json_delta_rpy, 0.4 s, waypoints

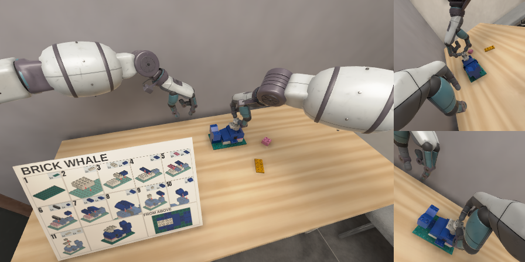R 768 -59 118, -1 0 -100, 91 41 -1, 12, tips 24 34 134, 27 79 136, 9 56 80. L 753 172 137, 1 -1 -100, -42 91 -1, 21, tips 21 -29 153, 23 -87 154, 9 -54 93. Base. Head 11 46. Camera 227 15 594, 68 13 -72, 19 -98 0

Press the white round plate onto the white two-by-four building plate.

{"right": {"position": {"x": 4.0, "y": -2.1, "z": -6.8}, "rotation": {"roll": 0.2, "pitch": -0.3, "yaw": -0.8}, "grip": 0.00, "thumb": {"thumb_x": 1.0, "thumb_y": 12.0, "thumb_z": -5.0}, "index": {"index_x": 1.8, "index_y": -11.9, "index_z": -5.4}, "middle": {"middle_x": 0.0, "middle_y": 0.0, "middle_z": -1.0}}, "left": {"position": {"x": -0.3, "y": -0.2, "z": 0.0}, "thumb": {"thumb_x": 0.1, "thumb_y": -0.1, "thumb_z": 0.0}, "index": {"index_x": -0.1, "index_y": 0.2, "index_z": 0.0}, "middle": {"middle_x": -0.4, "middle_y": 0.1, "middle_z": -0.6}}, "base": {"forward": 0.1, "left": 0.0, "turn_left": 0.0}, "head": {"pan": -0.1, "tilt": 0.1}}
